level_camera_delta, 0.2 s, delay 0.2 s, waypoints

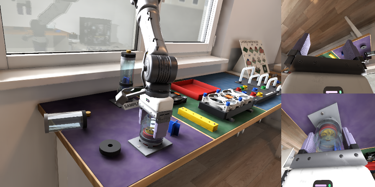R 65 300 524, 0 100 0, -49 0 87, 71. L 364 77 195, 0 100 0, -100 0 10, 94. Base. Camera 360, 4 36 93, 99 -10 0

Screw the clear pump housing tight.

R501500501500577500495 L500500500 B500500499
